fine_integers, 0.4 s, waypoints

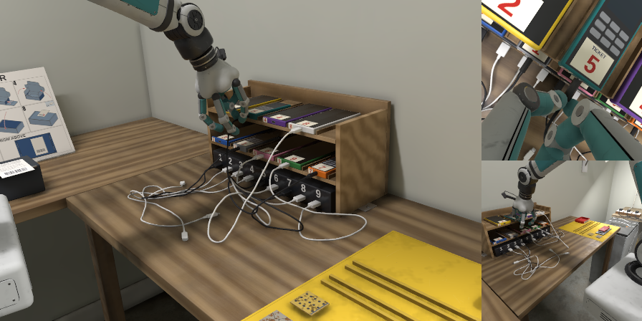R 675 149 178, 46 3 -89, -11 -99 -9, 27, tips 0 -5 143, -20 7 93, 3 10 147, -29 39 146, -46 -15 147. Base. Camera 165 -794 459, 45 83 -34, 86 -50 -7
67513,14900,17794,-29870,1956,-7205,2720,0,-531,14325,-2022,658,9290,320,1017,14694,-2881,3941,14645,-4635,-1515,14686,0,0,0

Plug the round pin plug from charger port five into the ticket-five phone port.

68097,15018,17770,-29892,1661,-7146,2924,0,-1175,15039,-2014,660,9320,888,-327,14453,-2880,3955,14638,-4652,-1503,14698,-3,-3,0
